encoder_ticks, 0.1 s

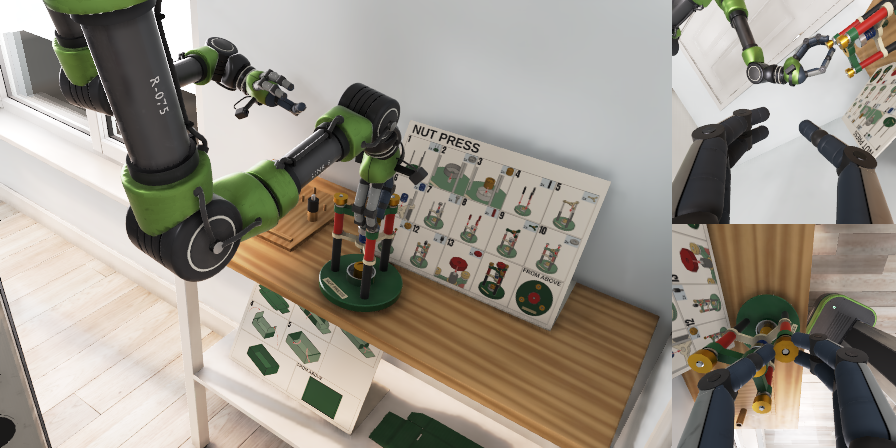R joints -18 4 100 7 -64 170, 529 -58 200, 0 0 -100, -88 -47 0, 17, tips 0 -17 144, 12 16 146, -12 17 146. L joints 33 9 79 69 -90 -137, 517 235 320, 8 -98 15, 68 -6 -73, 32, tips 0 25 146, 12 -24 147, -12 -24 147. Torso joints 828. Base. Camera -32 -770 770, 47 69 -55, 85 -52 7
1839,2092,3186,2128,1317,3977,17,0,-17,144,12,16,146,-12,17,146,2422,2154,2947,2836,1022,489,32,0,25,146,12,-24,147,-12,-24,147,828,0,0,2048

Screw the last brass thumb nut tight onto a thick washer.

1846,2094,3184,2165,1308,3921,2,0,-14,143,12,13,145,-12,15,145,2422,2153,2947,2836,1021,489,32,0,25,146,12,-24,147,-12,-24,147,828,0,0,2048
